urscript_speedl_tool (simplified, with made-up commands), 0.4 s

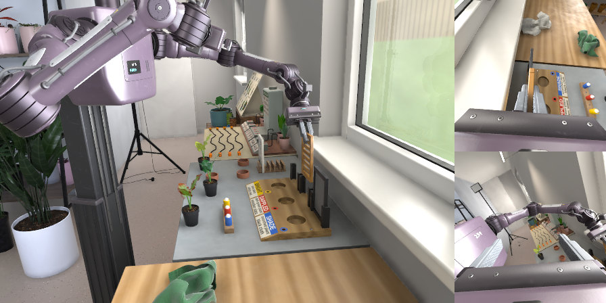R -53 -39 851, 7 7 99, 92 38 -9, 110. L 251 283 1003, 4 68 -74, -100 0 -5, 9. Base. Camera 522, -2 30 95, 100 5 0

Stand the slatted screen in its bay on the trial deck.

right: speedl(in_tool([0.000, -0.001, 0.002, 0.00, 0.00, 0.00]), a=5)
right: rq_move(0)
left: speedl(in_tool([0.001, -0.001, 0.011, 0.00, 0.00, 0.00]), a=5)
left: rq_move(241)
set_base([0.000, 0.000, 0.000])
